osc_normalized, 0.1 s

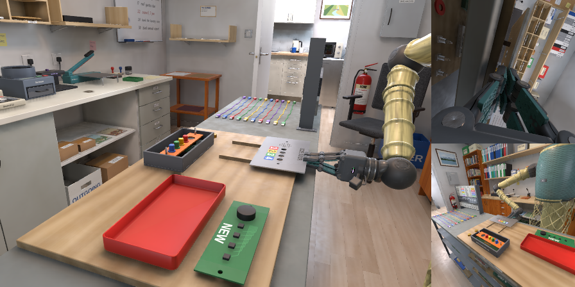R 510 -136 32, 95 32 0, 0 0 100, 3. Camera 235 671 367, 57 -74 -34, -78 -62 3

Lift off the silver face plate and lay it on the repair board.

[-0.003, -0.003, -0.002, 0.000, 0.000, 0.000, 1.00]
